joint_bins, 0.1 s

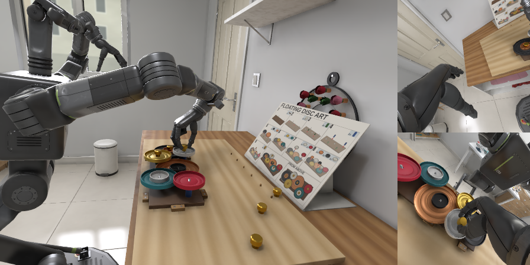R joints 119 25 -123 69 142 -106 -137, 478 -192 101, 0 -1 -100, -99 12 0, 18, tips 14 30 125, 24 62 125, 6 64 125, -11 43 56, -22 42 50. L joints 149 65 -74 124 -66 110 -115, 281 250 347, 0 -1 -100, -100 0 0, 96, tips 15 12 123, 21 -106 124, 4 -106 125, -13 -107 122, -28 -104 102. Torso joints 218. Base. Camera 158 -883 372, 46 84 -27, 89 -46 7

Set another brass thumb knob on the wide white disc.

125 142 140 137 128 143 165 9 128 128 128 128 128 128 128 128 128 128 128 128 128 128 128 129 127 128 127 128 129 128 255 128 128 128 128 128 128 128 128 128 128 128 128 128 128 128 126 128 128 128
